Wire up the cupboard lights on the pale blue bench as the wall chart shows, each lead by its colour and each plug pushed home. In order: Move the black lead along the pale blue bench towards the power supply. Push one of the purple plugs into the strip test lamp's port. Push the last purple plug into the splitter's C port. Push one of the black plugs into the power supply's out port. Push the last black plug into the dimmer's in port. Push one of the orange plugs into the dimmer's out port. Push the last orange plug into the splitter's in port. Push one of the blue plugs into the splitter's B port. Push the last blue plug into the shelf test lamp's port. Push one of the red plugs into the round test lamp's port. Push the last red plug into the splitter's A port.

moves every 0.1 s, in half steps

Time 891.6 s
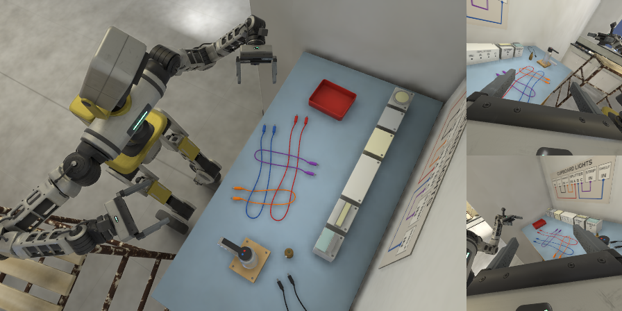C566 R418729316586516549548511413110e300734291 L485759426499518402401484498110e429794485

R500500500500500500492 L500500500500500500494
R502506496498496504500 L501502502504496500500
R505514492493492509487 L501506502511492498490
R508522486488486514500 L504510502515488498500
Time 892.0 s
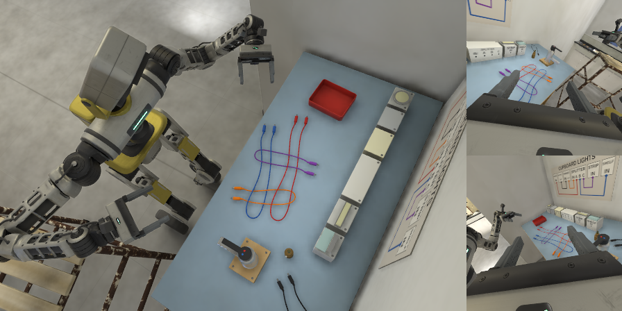C566 R418731315583521552551510415089e301734290 L485760426503523403401485493094e428794486

R510528482483482519487 L504512502520484498490
R513534478480480521500 L505512504522482498500
R512534477478478522486 L505512504524480497490
R514534476477480520500 L506514506525480499500
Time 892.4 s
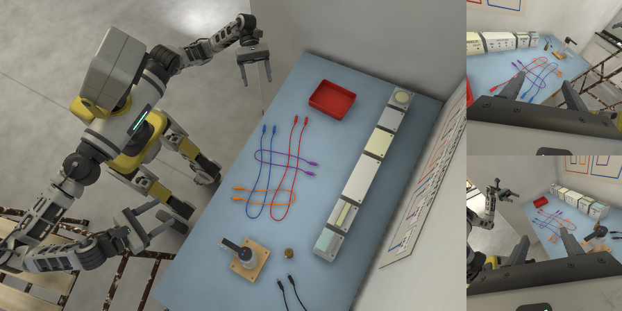C566 R421738310569541559563507422062e312736282 L486763427517538409403489477074e426791490

R514534476477480520487 L504514507523480500490
R512534477476480519500 L504512507524480502500
R511534475475480517486 L504512507523480503490
R513534474475480517500 L504512507524480505500
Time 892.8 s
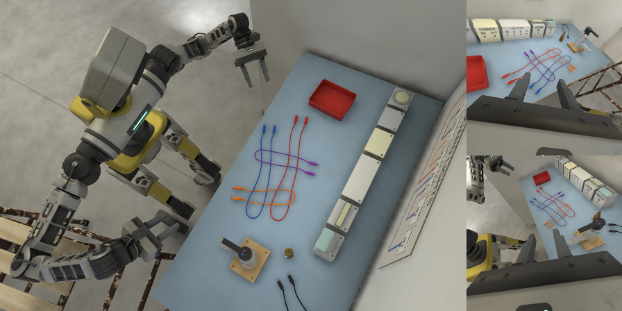C566 R423745305554560559573503432035e325739275 L487766428529553420408492462054e425787494

R512534472475480517492 L502514508524480505490
R511530475476482514500 L502514508524478505500
R508524482481486511500 L502512508523478507489
R505514488488492507500 L502512508524478509500
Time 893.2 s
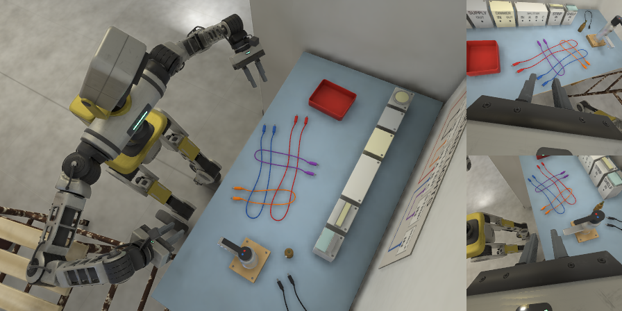C566 R426751300540573555580501441027e337740272 L488768430537568436416496447033e427782498

L501512509524478509494
L500512507521480508500
R500500500 L500508507517484509500
L500506504510488506500
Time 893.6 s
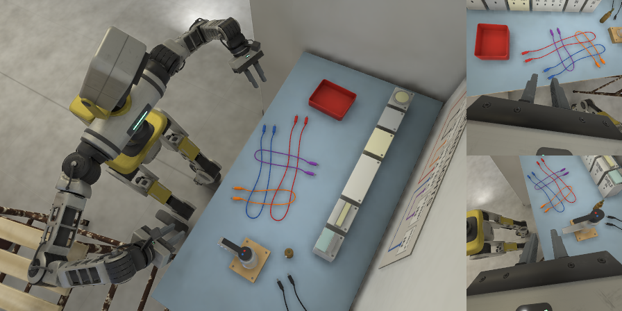C566 R426752299539574554581500441027e338740272 L488770432540578452424500435027e432774502

hold
hold
hold
R501496502e500492500 L500496500
R500482500e500478500 L500482500e500480500
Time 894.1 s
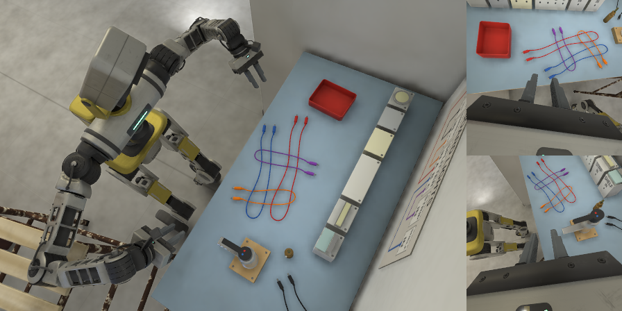C566 R426751300539574554581501441027e338739272 L488770432541579453425500434027e432773502

R500464500e500464500 L500464500e501464502
R500452500e502456499 L500452500e505454501
R500448500e504456500 L500448500e507452500
R500454500e504460500 L501454502e504456500
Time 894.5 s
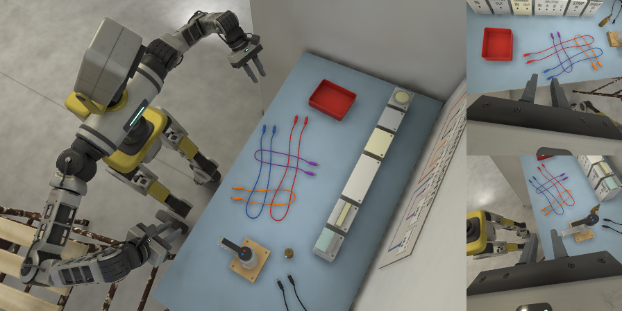C566 R426742299540574554581500441027e338731272 L488761432541579453425500434027e433764502

R500462500e500460500 L501460502e500460500
R500464500e500462500 L500462500e500462500
R500468500e498464501 L500468500e496466498
R500482500e496472500 L500484500e492478498
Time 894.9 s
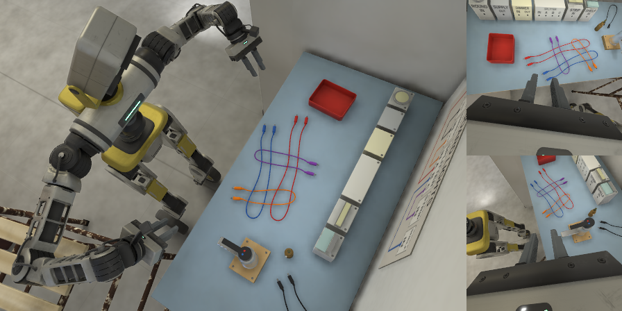C566 R426734299539574554581500441027e338723272 L488753432541579453425500434027e433756502

Le492492498
hold
hold
R500500500
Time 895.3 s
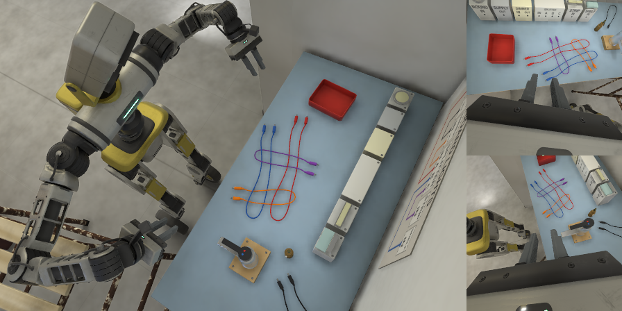C566 R426733299539574554581500441027e338721272 L488753432541579453425500434027e432755502

B500500505
B500500514
B499500527
R501500502 B499500539
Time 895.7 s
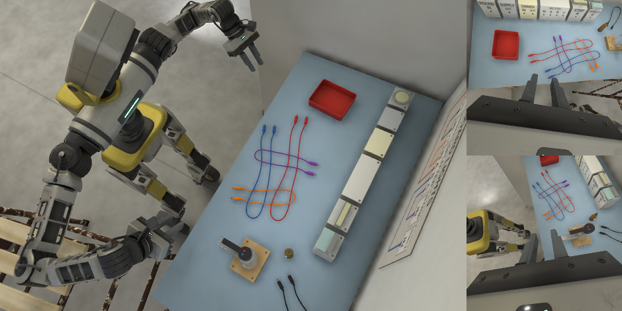C566 R430733302537574556583500444027e343721271 L487752436543579455427500431027e428755505

R501500502500498500500 L499500503 B499500549
R501500502 B499500558
L498500501 B499500566
R501500502 B499500573
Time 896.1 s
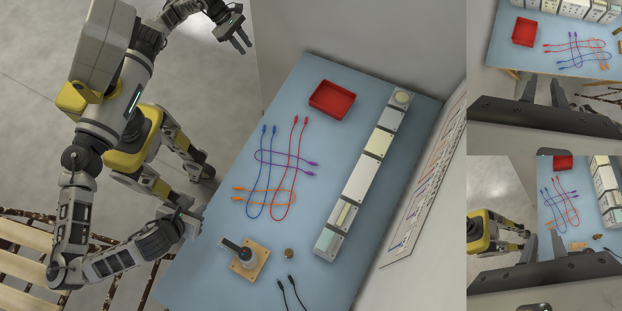C566 R445733314527574562591501459027e364721269 L478752456549579463440500420027e409755513

B498500577
B498500579
B498500578
R500498500499500498500 B499500576
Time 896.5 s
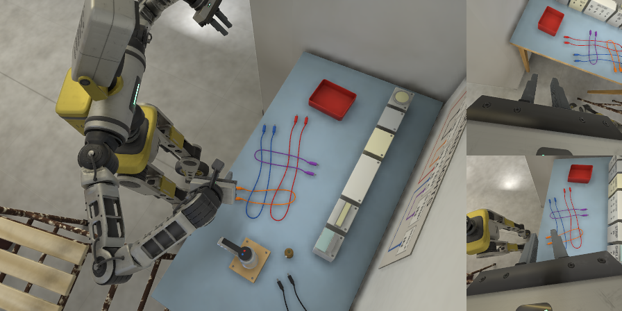C566 R464734337510574566599501484027e394721272 L459752483557578477462500407027e381755519

B499500573
B499500567
B498500560
R499500498 B499500550
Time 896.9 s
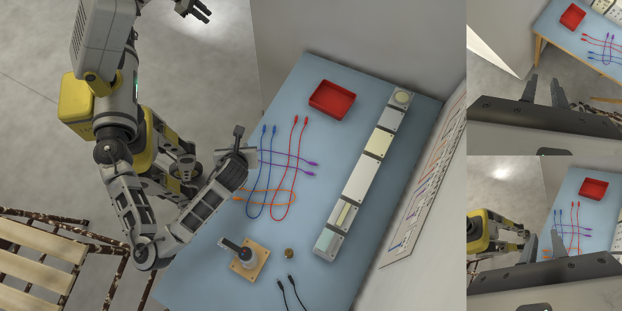C566 R473733357498574567600500504027e419721280 L441752499561578488481500402027e356755520

B499500540
L502500499 B499500529
R499500498 B499500517
R498500497 L502500499 B501500504
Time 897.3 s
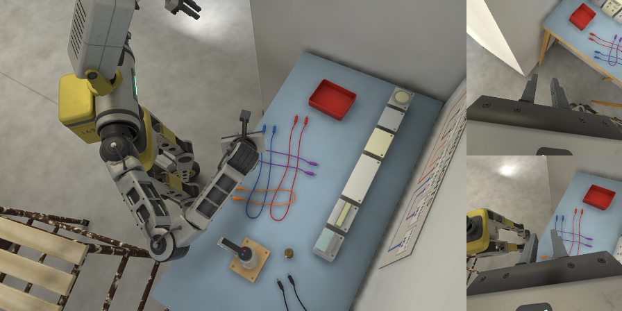C566 R476733364493574567599500511027e429721285 L433752504562578493488500401027e344755518

B507499489
B516499475
L504500500 B526499462
B534499450
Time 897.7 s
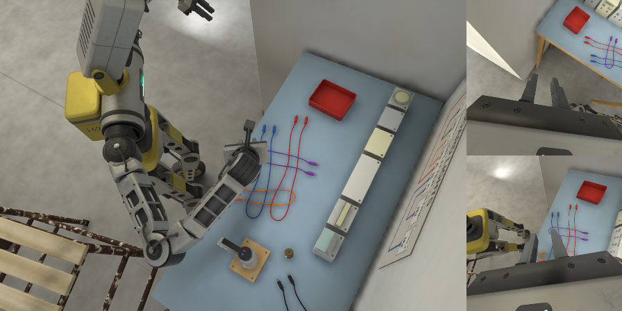C566 R479733358497574567600500505027e427721282 L446752500561578489482500402027e358755520

R502500499500502500500 L504500500 B540498439
L502500496 B545497431
B548497426
B549497425
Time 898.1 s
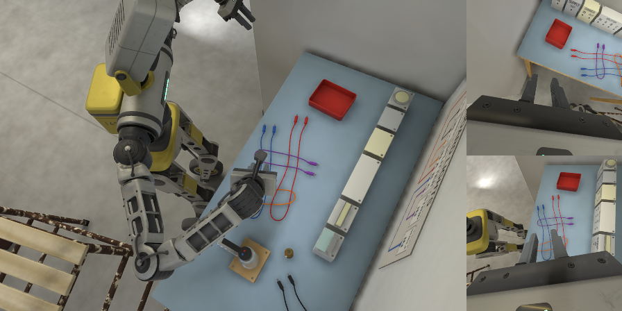C566 R488733335513574566598500481027e421721274 L488752481557579475460500408027e401754522

L500500500500502500500 B549497426
B546497429
L500500500500500500500 B542497435
B536497445
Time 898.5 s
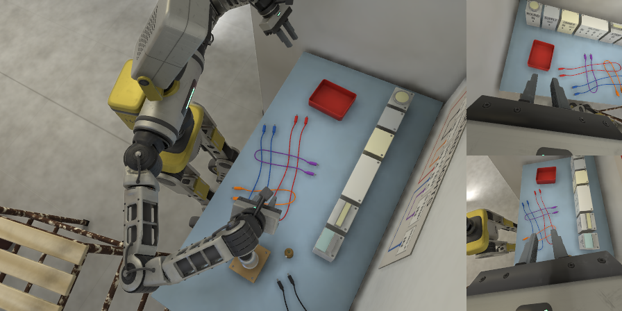C566 R492733313526574562592500462027e413721267 L521753457550579464442500419027e446754514

B529498456
R498500501 B520499469
L497498502 B510500483
R499498503 L496498505
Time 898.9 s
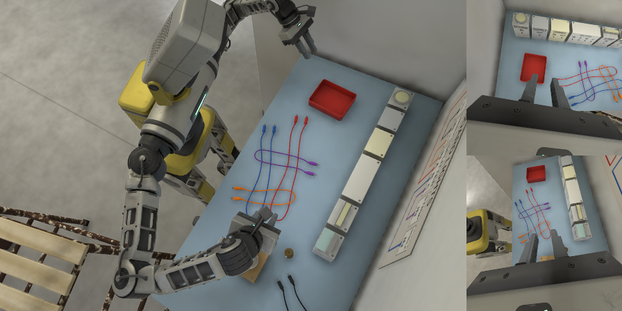C566 R492733305531574560589500454027e409721264 L533752445547579460436500423027e466754506

hold
hold
hold
hold
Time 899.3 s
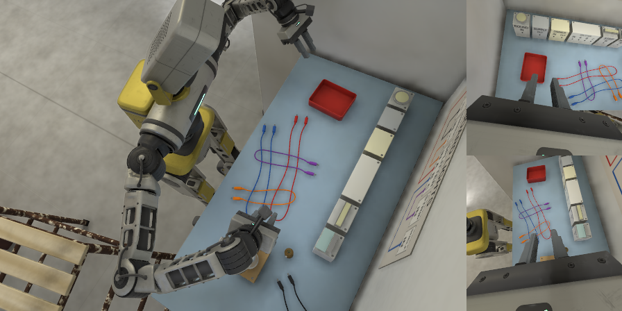C566 R492733305531574560589500455027e409721264 L532752446547579460436500423027e465755506

hold
R504490491498498501500
R508486479497492502500
R515502466492484502500
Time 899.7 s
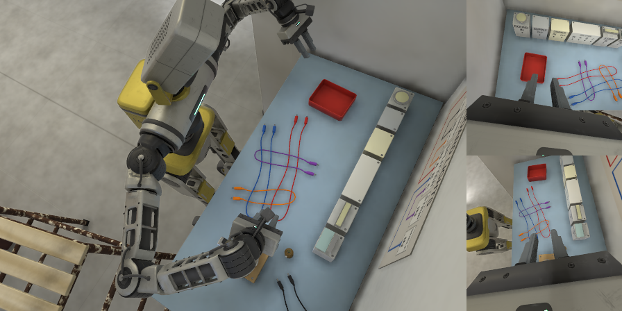C566 R493732302528576559591500458027e412721264 L532752446547579460436500423027e465755506

R518528455487476505500
R517560450485472506500
R516586456482472506500
R513598460481472504500
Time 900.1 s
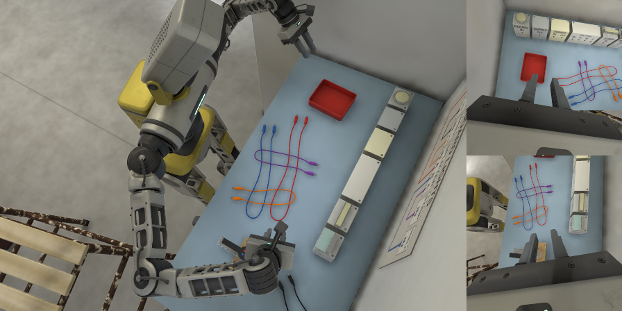C566 R496743294515582556597500475027e420723265 L532752446547579460436500423027e465755506

R512598461483470503500
R513596460483470503500
R514596457482470501500
R516596456481472500500
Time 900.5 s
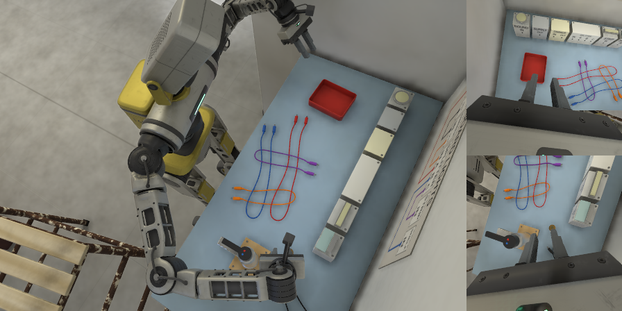C566 R499766284500589545600500499027e427728266 L532752446547579460436500423027e465755506

R515596459481472500500
R515596459483470498500
R517594458482470497500
R517596458482470497500
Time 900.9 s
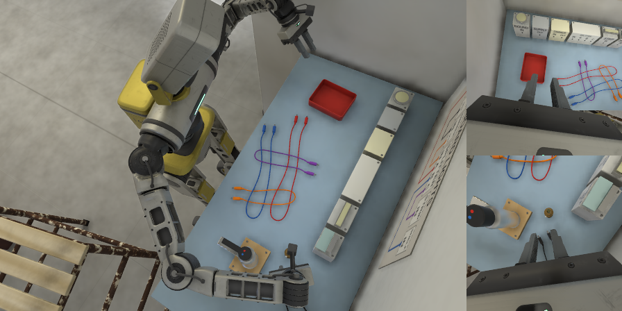C566 R503787275493594533598500521027e435733269 L532752446547579460436500423027e465755506

R519594457483472494500
R517590458484472493500
R516580460485476495500
R514560469489482497500
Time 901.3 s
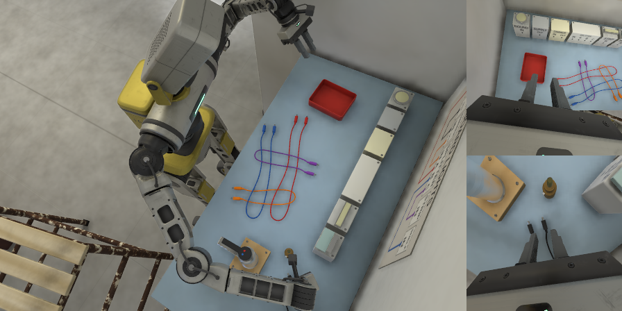C566 R506805266491597521592500539027e442739274 L532752446547579460436500423027e465755506

R512536477494490497500
R506516487496496498500
hold
hold
hold
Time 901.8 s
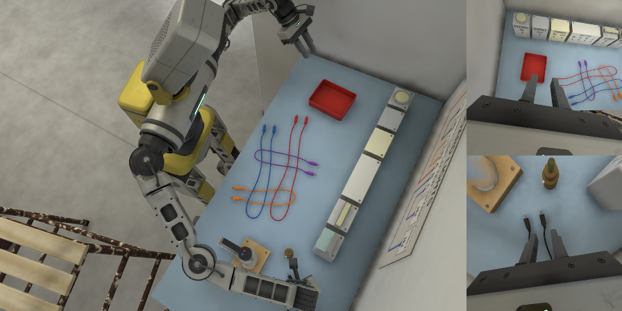C566 R507808264491598519591500542027e445740276 L532752446547579460436500423027e465755506

R499508505
R495518512500500500497
R493530520500498500500
R491538524
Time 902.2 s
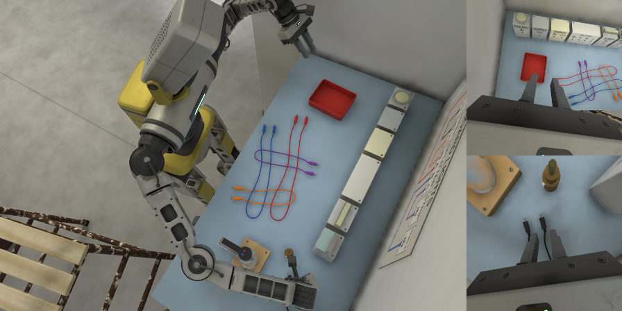C566 R506812266491598519590500543024e444742276 L532752446547579460436500423027e465755506

R492538521
R494532513
R498526508
R499520503
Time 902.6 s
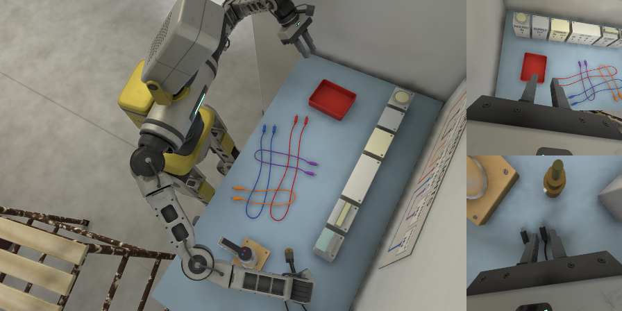C566 R505819269491598519590500543024e443745276 L532752446547579460436500423027e465755506

hold
R500502500
hold
R500500500502500499497
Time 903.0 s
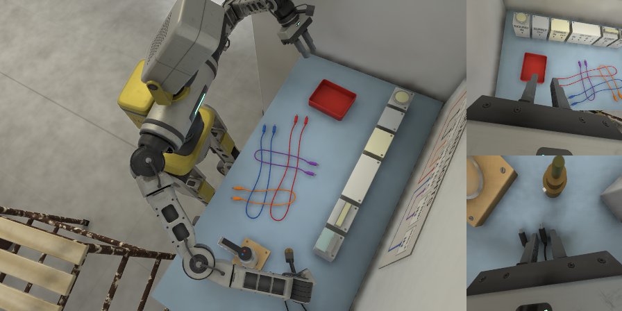C566 R505820269491598519590500543024e443746277 L532752446547579460436500423027e465755506

hold
R500500500500500500478
hold
hold
